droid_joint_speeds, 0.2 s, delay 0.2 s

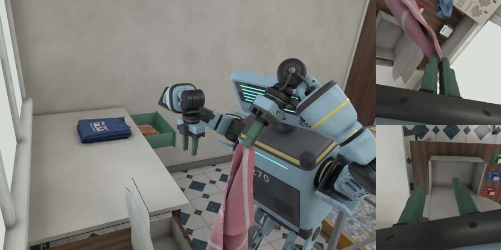R joints 139 52 -82 119 121 -106 73, 353 -223 1204, 0 1 -100, 0 100 1, 42. L joints 149 27 -71 86 98 -108 -18, 458 123 1414, 53 -9 -84, 85 15 51, 5. Torso joints 459. Base. Camera 1044 552 1769, -60 -69 -40, -77 64 6

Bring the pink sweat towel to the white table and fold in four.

[-0.01, 0.02, 0.00, 0.00, -0.01, 0.00, -0.02, 0.62, 0.00, -0.02, -0.01, -0.02, -0.01, 0.00, 0.00, 0.94, 0.000, -0.221, -0.061, -0.16]
